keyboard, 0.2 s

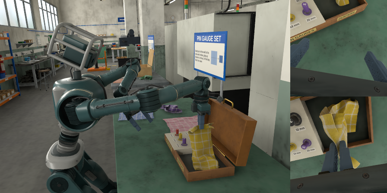R 245 426 1005, 0 100 1, 13 1 -99, 6. L -23 446 1109, 58 74 -33, -51 2 -86, 110. Base. Camera 634, -1 26 97, 100 5 0

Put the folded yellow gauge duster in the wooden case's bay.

R> a2 f12 w13 x1
